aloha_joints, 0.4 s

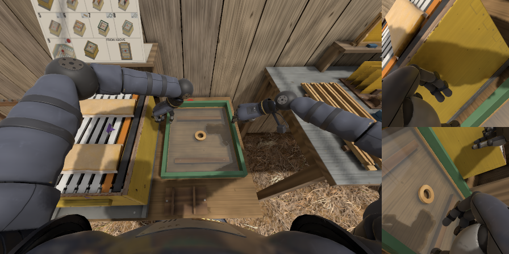R joints 63 60 -80 94 107 -46 -79, 543 -239 184, 34 2 -94, -3 100 1, 23, tips 15 21 125, 15 73 125, 6 44 74, -10 40 66, -22 39 60. L joints 93 11 -118 79 84 -97 146, 539 127 197, -12 0 -99, -16 -99 2, 37, tips 15 -21 124, 23 -73 125, 6 -73 125, -10 -40 66, -21 -39 60. Torso joints 590. Base. Head 0 54. Camera 123 0 724, 58 0 -81, 0 -100 0
[1.621, 0.195, -2.061, 1.380, 1.474, -1.697, 2.553, 0.38, 0.015, -0.021, 0.124, 0.023, -0.073, 0.125, 0.006, -0.073, 0.125, -0.010, -0.040, 0.066, -0.021, -0.039, 0.060, 1.105, 1.046, -1.398, 1.639, 1.860, -0.795, -1.386, 0.24, 0.015, 0.021, 0.125, 0.015, 0.073, 0.125, 0.006, 0.044, 0.074, -0.010, 0.040, 0.066, -0.022, 0.039, 0.060, 0.590, 0.000, 0.000, 0.000, 0.001, 0.948]

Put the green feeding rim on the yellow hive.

[1.433, 0.135, -2.067, 1.150, 1.345, -1.603, 2.477, 0.39, 0.015, -0.021, 0.124, 0.023, -0.074, 0.125, 0.006, -0.073, 0.125, -0.010, -0.041, 0.066, -0.021, -0.039, 0.060, 0.980, 0.933, -1.367, 1.414, 1.920, -0.757, -1.592, 0.24, 0.015, 0.020, 0.125, 0.015, 0.073, 0.125, 0.006, 0.044, 0.074, -0.010, 0.040, 0.066, -0.021, 0.040, 0.060, 0.587, 0.000, 0.000, 0.000, 0.001, 0.948]
